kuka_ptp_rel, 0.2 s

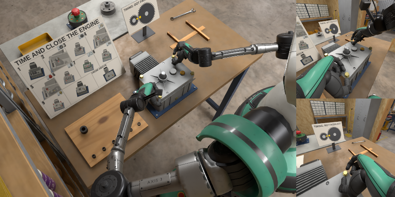R joints 41 38 -69 106 3 -76 128, 518 -95 1000, 42 38 -82, 67 -74 -1, 13, tips 18 27 107, 18 66 107, 7 44 74, -10 41 65, -22 39 59. L joints 50 62 -79 109 94 -29 11, 392 91 1001, -29 -50 -82, -87 50 1, 12, tips 18 -28 107, 18 -66 108, 6 -44 74, -10 -40 65, -21 -39 59. Torso joints 436. Base. Camera 5 471 1926, 39 -32 -87, -63 -78 0

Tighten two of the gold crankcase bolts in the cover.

R: PTP_REL {A1 0.14, A2 1.30, A3 -0.02, A4 0.61, A5 0.98, A6 2.42, A7 -1.69}
R: GRIP(12.1)
R: SET_thumb({thumb_x 0.0, thumb_y 1.5, thumb_z -0.3})
R: SET_ring({ring_x 0.0, ring_y -0.3, ring_z 1.1})
L: PTP_REL {A1 0.06, A2 0.42, A3 -0.87, A4 1.30, A5 -4.36, A6 1.72, A7 5.40}
L: GRIP(11.3)
